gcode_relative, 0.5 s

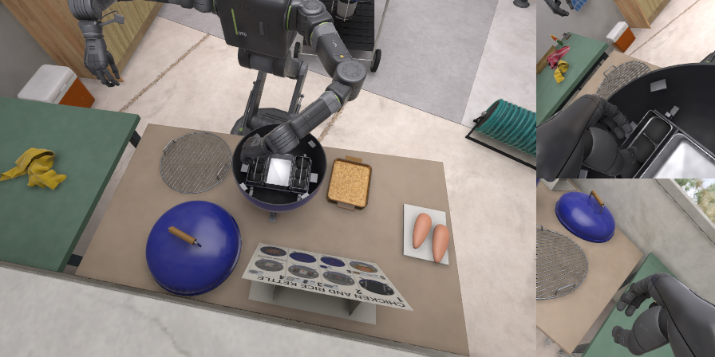R 495 -371 301, -1 0 -100, 93 38 -1, 21, tips 15 29 124, 24 64 125, 6 65 126, -10 40 66, -21 39 59. L 550 219 178, 2 1 -100, 11 99 1, 20, tips 15 -30 124, 20 -65 125, 4 -65 125, -12 -64 121, -28 -67 109. Base. Camera 978 461 973, -41 -20 -89, -38 92 -3

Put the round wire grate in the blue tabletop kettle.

T1 G91 G1 X0.0 Y0.0 Z0.0 A0.0 B0.0 C0.0 S21.8
T1 M100 (thumb) -0.5 -1.0 0.5
T1 M100 (index) 0.0 2.5 0.0
T2 G91 G1 X-0.4 Y-0.5 Z13.3 A0.0 B0.0 C0.0 S20.5
T2 M100 (middle) 0.0 1.1 0.3
T2 M100 (ring) -0.1 -0.9 -0.1
T2 M100 (little) 1.0 0.3 0.0
